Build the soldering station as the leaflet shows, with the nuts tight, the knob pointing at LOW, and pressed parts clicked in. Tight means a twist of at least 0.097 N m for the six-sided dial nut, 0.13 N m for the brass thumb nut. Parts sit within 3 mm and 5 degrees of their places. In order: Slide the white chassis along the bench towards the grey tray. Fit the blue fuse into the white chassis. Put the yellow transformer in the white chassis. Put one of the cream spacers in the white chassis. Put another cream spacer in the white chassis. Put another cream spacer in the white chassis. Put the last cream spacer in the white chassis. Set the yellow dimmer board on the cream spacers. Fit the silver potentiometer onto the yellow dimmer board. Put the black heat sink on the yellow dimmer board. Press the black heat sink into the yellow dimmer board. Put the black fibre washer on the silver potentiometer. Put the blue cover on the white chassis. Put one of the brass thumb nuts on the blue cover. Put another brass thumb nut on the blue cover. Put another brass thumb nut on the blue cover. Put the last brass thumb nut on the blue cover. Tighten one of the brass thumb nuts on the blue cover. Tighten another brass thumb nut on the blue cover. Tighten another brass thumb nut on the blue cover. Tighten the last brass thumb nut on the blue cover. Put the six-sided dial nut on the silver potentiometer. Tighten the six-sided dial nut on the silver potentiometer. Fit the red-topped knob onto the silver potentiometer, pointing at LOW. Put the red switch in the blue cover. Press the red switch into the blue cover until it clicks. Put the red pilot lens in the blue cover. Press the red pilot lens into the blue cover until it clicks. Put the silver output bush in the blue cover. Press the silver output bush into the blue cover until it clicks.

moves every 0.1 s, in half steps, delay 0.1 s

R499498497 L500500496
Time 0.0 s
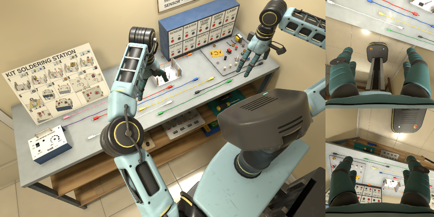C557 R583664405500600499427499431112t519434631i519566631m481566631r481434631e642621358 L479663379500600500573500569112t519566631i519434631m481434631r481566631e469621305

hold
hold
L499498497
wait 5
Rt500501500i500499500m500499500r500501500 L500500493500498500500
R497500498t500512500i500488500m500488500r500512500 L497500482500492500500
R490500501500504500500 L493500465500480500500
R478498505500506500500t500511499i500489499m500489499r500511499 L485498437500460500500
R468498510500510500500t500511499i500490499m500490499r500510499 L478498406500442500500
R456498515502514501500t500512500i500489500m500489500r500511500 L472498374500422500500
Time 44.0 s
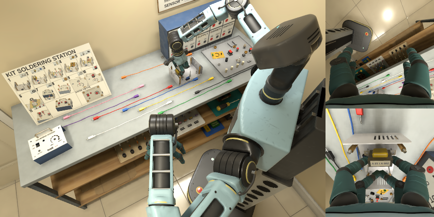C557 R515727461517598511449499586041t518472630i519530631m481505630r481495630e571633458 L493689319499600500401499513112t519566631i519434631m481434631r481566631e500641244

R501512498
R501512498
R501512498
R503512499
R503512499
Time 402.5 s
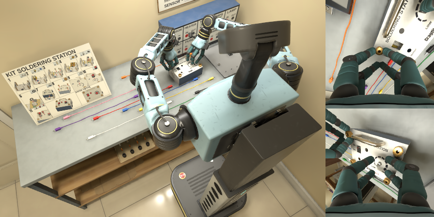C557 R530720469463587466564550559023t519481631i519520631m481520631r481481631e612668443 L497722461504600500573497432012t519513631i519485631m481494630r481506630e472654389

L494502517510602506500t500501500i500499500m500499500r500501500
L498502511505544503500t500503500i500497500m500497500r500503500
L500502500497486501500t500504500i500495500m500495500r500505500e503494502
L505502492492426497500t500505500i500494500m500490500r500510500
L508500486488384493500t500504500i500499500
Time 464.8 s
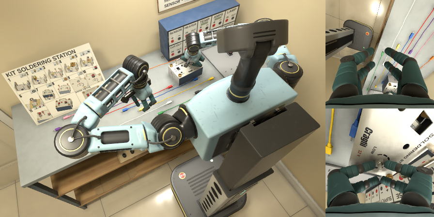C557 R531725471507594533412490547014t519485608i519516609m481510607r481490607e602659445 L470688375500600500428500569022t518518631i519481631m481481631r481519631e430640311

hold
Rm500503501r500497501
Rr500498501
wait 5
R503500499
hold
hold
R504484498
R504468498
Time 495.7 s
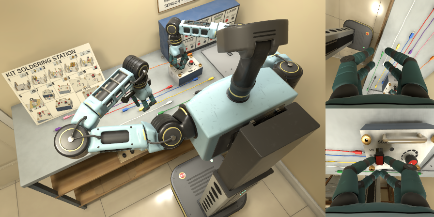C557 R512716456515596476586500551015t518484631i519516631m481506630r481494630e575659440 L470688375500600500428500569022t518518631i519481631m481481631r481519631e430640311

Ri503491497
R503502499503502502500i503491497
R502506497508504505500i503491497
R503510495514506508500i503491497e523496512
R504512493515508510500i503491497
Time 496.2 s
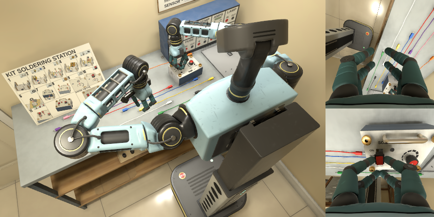C557 R512717456513597478586500550015t518484631i519516631m481506630r481494630e576659440 L470688375500600500428500569022t518518631i519481631m481481631r481519631e430640311

R504512493514508508500i503491497
R505512496510506506500i503491497
R504514498i503491497
R503514499i503491497
R501514498i503491497
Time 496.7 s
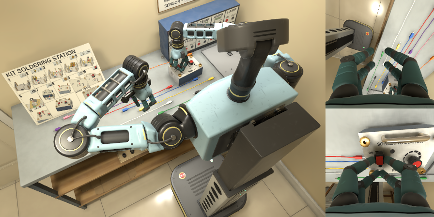C557 R512720455508599486588500547015t518484631i519516631m481506630r481494630e581659442 L471688375500600500428500569022t518518631i519481631m481481631r481519631e430640311

R501512498i503491497
Ri503491497
R503498499i503491497
Ri503491497
Ri503491497
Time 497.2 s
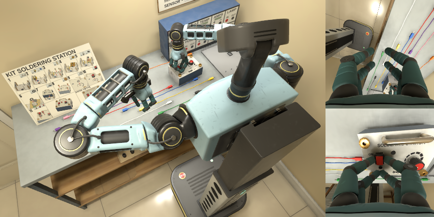C557 R512721455508599486588500547015t518484631i519516631m481506630r481494630e581660442 L471688375500600500428500569022t518518631i519481631m481481631r481519631e430640311

Ri503491497
Ri503491497
Ri503491497
Ri503491497
R504492498i503491497
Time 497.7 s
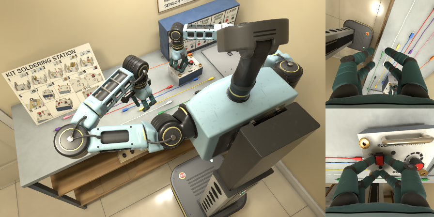C557 R512721455508599486588500547015t518484631i519516631m481506630r481494630e581660442 L470688375500600500428500569022t518518631i519481631m481481631r481519631e430640311

R504480498i503491497
R504476498i503491497
Ri503491497
Ri503491497
Ri503491497
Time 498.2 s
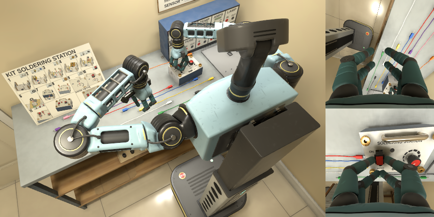C557 R512718455508599486588500547015t518484631i519516631m481506630r481494630e582659442 L470688375500600500428500569022t518518631i519481631m481481631r481519631e430640311

Ri503491497
Ri502491497
Ri502491497
R501500498i502491497
R501502498501498498500i502491497
R501506498i502491497
R503508499i502491497
R503510499i502491497
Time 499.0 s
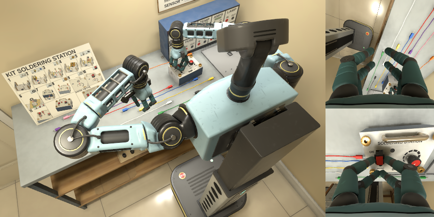C557 R512719455509599486588499547015t518484631i519516631m481506630r481494630e581659442 L470688375500600500428500569022t518518631i519481631m481481631r481519631e430640311

R503512499i502491497
R503512499i502491497
R503512499i502491497
R503510499i502491497
Ri502491497
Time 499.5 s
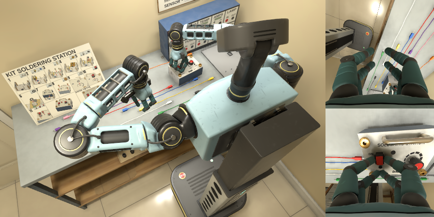C557 R512721455509599486588499547015t518484631i519516631m481506630r481494630e581660442 L470688375500600500428500569022t518518631i519481631m481481631r481519631e430640311

R503498499t501505499i502491497
Ri502491497
Ri502491497
Ri502491497
Ri502491497
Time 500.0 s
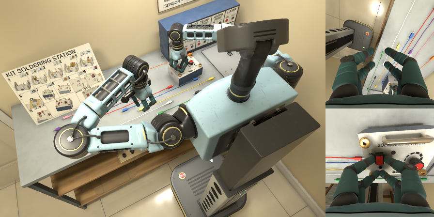C557 R512721455509599486588499548015t518484631i519516631m481506630r481494630e581660442 L470688375500600500428500569022t518518631i519481631m481481631r481519631e430640311

Ri502491497
R503498499i502491497
R503488499i502491497
R503478499i502491497
R504478498t500506498i502491497
Ri502491497
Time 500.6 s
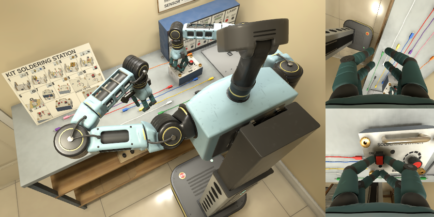C557 R512719455509599486588499548015t519484631i519516631m481506630r481494630e581660442 L470688375500600500428500569022t518518631i519481631m481481631r481519631e430640311

Ri502491497
Ri503491497
Ri503491497
Ri503491497
R503498499498500499500i503491497
R501500503492498495500i503491497
R500500504482494491500i503491497
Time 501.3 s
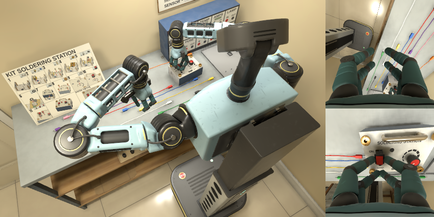C557 R512718455509599486588499548015t519484631i519516631m481506630r481494630e581659442 L470688375500600500428500569022t518518631i519481631m481481631r481519631e430640311

R500502504479492489500i503491497
R501504503482494491500i503491497
R501508498487496494500i503491497
R504510498i503491497
R504512498i503491497
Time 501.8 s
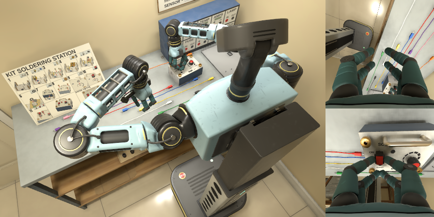C557 R512719456516595475586499551015t519484631i519516631m481506630r481494630e574660439 L470688375500600500428500569022t518518631i519481631m481481631r481519631e430640311

R503512499i503491497
R503510499i503491497
Ri503491497
R503498499i503491497
Ri503491497
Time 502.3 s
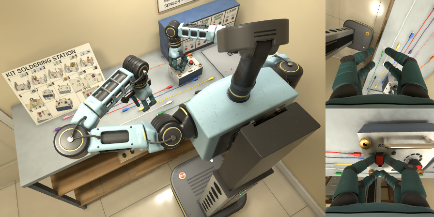C557 R512721456516595474586500551015t518484631i519516631m481506630r481494630e573661438 L471688375500600500428500569022t518518631i519481631m481481631r481519631e430639311

Ri503491497
Ri504491497
Ri504491497
Ri504491497
R504494498i504491497
R503484499i504491497
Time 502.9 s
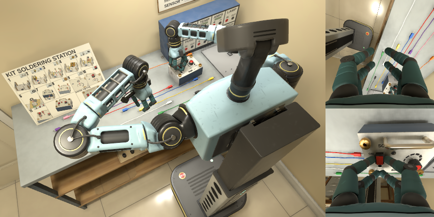C557 R512720456516595474586499551015t519484631i519516631m481506630r481494630e573661438 L470688375500600500428500569022t518518631i519481631m481481631r481519631e430640311

R503478499i504491497
R503480499i504491497
Ri504491497
Ri504491497
Ri504491497
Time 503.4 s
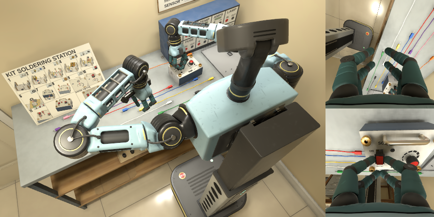C557 R512717456516595474586500551015t519484631i519516631m481506630r481494630e573660439 L470688375500600500428500569022t518518631i519481631m481481631r481519631e430640311

Ri504491497
Ri504491497
R504494498i504491497
R504480498i504491497
R504466500500498500500i504491497
R511458505500490500500i504491497
R521460511500478500500i504491497
R538470519500460500500i504491497
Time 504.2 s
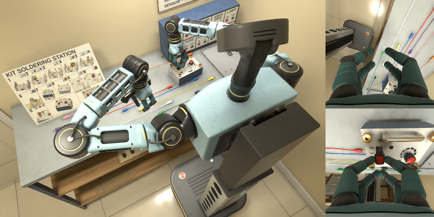C557 R512713456516595474585499552015t519484631i519516631m481506630r481494630e573658439 L470688375500600500428500569022t518518631i519481631m481481631r481519631e430640311

R552484530500442500500i504491497
R571492542500424500500i504491497
R584496550502408501500i504491497e553484521
R599498557502392501500i504491497e572482524
R609498563500380500500i504491497e590480523
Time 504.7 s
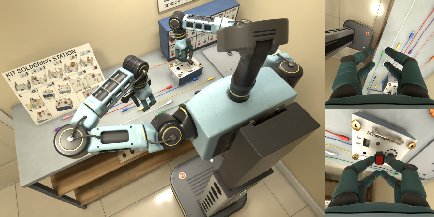C557 R522710463525595483558500582015t519484631i519516631m481506630r481494630e580656442 L470688375500600500428500569022t518518631i519481631m481481631r481519631e430640311

R618500568500370500500i504491497e608484520
R624500573500362500500i504491497e623486515
R629498576500356500500i504491497e642484503
R634498576501354498500i504491497e645486494
R634498576499354497500i504491497e653488477
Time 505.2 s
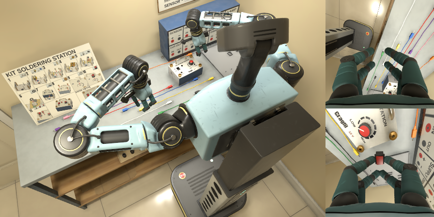C557 R545710478527596508474499596015t519484631i519516631m481506630r481494630e602652445 L470688375500600500428500569022t518518631i519481631m481481631r481519631e430639310

R632498575499356497500i504491497
R629498573499358497500i504491497
R623498572501366498500i504491497
R614498566501374498500i504491497
R604508560501386498500i504491497
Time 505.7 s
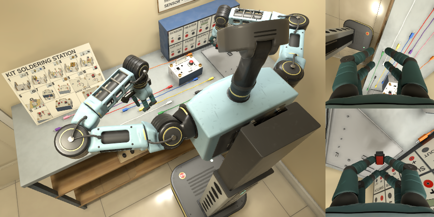C557 R570710493508596527405499532015t519484631i519516631m481506630r481494630e631651439 L471688375500600500428500569022t518518631i519481631m481481631r481519631e430640311

R592528553501400498500i504491497
R577554546501416498500i504491497
R560582535501434498500i504491497
R544596525503452499500i504491497e504522498
R525592513i504491497e492520505
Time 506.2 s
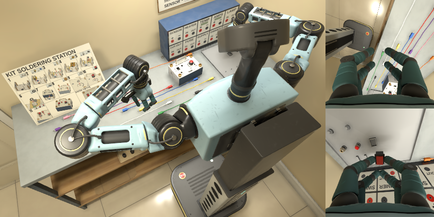C557 R587717504490596525406499467015t519484631i519516631m481506630r481494630e643655432 L471688375500600500428500569022t518518631i519481631m481481631r481519631e430640311

R513572506502486501500i504491497
R503544499500494500500i504491497
Ri504491497
R499506497i504491497
Ri504491497
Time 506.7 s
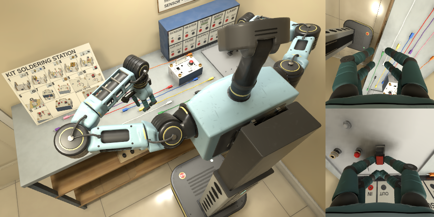C557 R591731506487596524411499455015t519484631i519516631m481506630r481494630e642658433 L471688375500600500428500569022t518518631i519481631m481481631r481519631e430639311

Ri504491497
Ri504491497
Ri504491497
Ri504491497
R498498496i504491497
Ri504491497
Ri504491497
R498498499i504491497
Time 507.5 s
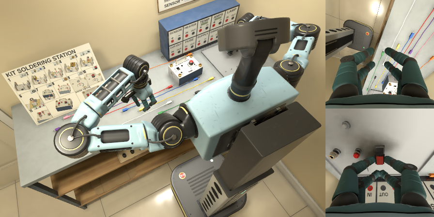C557 R590731506487596524411499455015t519484631i519516631m481506630r481494630e642658433 L471688375500600500428500569022t518518631i519481631m481481631r481519631e430639311

Ri504491497
Ri504491497
Ri504491497
Ri504491497
R501504498i504491497
R501512498498500499500i504491497
R501516498i504491497
R501518498i504491497
R499514497i504491497
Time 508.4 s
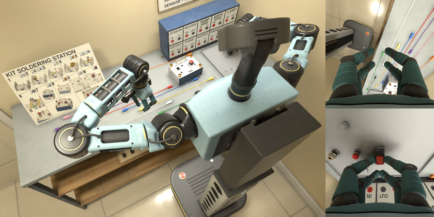C557 R590732506487596524411499455015t519484631i519516631m481506630r481494630e641658433 L471688375500600500428500569022t518518631i519481631m481481631r481519631e430639311

R501512498i504491497
R501508498i504491497
Ri504491497
Ri504491497
Ri504491497
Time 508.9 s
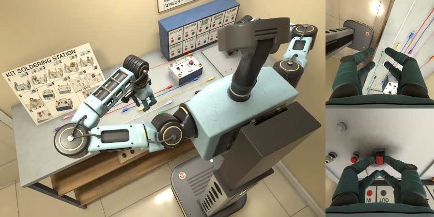C557 R590735506487596523411499455015t519484631i519516631m481506630r481494630e640659434 L471688375500600500428500569022t518518631i519481631m481481631r481519631e430639311

Ri504491497
Ri504491497
Rt500505499i503492498m500494498r500506498
Rt500502499i502497499m500498499r500502499
Rt500499500i500501500m500501500r500499500
Rt500497500i500503500m500503500r500497500
Rt500495500i500504500m500505500r500495500
Rt500493500i500507500m500512500r500488500
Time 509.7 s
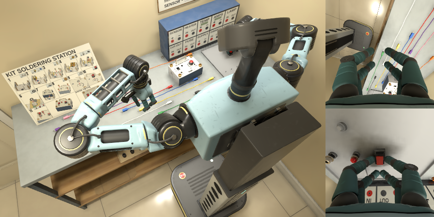C557 R590735506487596523411499455020t519482631i519518631m481508631r481492630e640659434 L471688375500600500428500569022t518518631i519481631m481481631r481519631e430639311

Rt500497500i500503500m500512500r500489500
Rt500501500r500491500
Rt500502500i500499500
R499488497t500501500
R499476497
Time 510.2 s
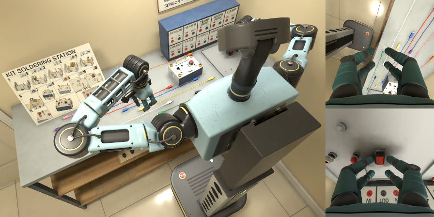C557 R590735506487596523411499455026t519479631i519522631m481520631r481480631e640659434 L471688375500600500428500569022t518518631i519481631m481481631r481519631e430639311

R499464497501506498500
R500458496501512498500t500498500i500501500m500502500r500498500
R500466496500528500500
R501480494500542500500
R501490494500560500500
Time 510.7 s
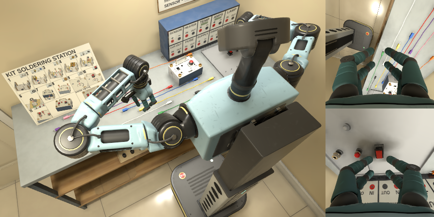C557 R590729506490596525407500463028t519478631i519522631m481522631r481478631e641658433 L471688375500600500428500569022t518518631i519481631m481481631r481519631e430639311

R501496491500576500500
R501498491500592500500e479496515
R502498489500604500500e472496518
R502498489500616500500e466492521
R502498489500624500500
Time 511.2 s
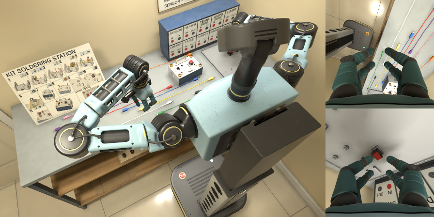C557 R591728504505597526402500519029t519477631i519522631m481523631r481477631e639657435 L471688375500600500428500569022t518518631i519481631m481481631r481519631e430639311

R503498488501632498500
R505498489501638498500
R505498489501640498500
R505498489501642498500
R505498489501640498500e443506519
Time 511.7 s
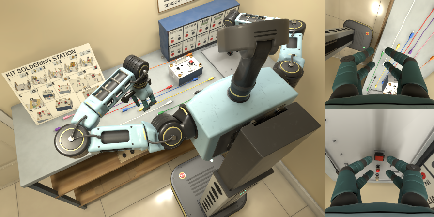C557 R592728502524596511455500590029t519477631i519522631m481523631r481477631e630658439 L471688375500600500428500569022t518518631i519481631m481481631r481519631e430640311

R505500489500638500500
R505498489500632500500
R505498489500624500500
R506498490498614499500
R506500490498606499500
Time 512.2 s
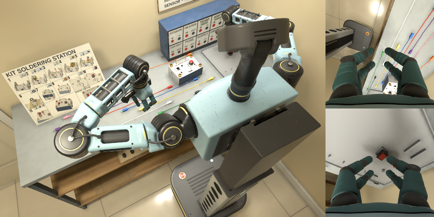C557 R593728500524596488544501590029t519477631i519523631m481523631r481477631e620660443 L471688375500600500428500569022t518518631i519481631m481481631r481519631e430639311

R505500492500592500500
R505500492501578498500
R504498493501558498500
R503498495500542500500
R502498497500526500500
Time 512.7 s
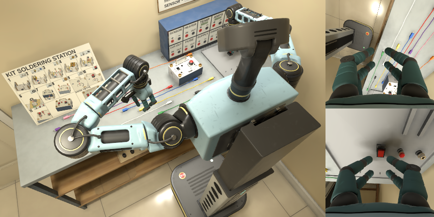C557 R594728499514596476585500552029t519477631i519523631m481523631r481477631e618662443 L471688375500600500428500569022t518518631i519481631m481481631r481519631e430639311

Re493494503
hold
hold
hold
hold
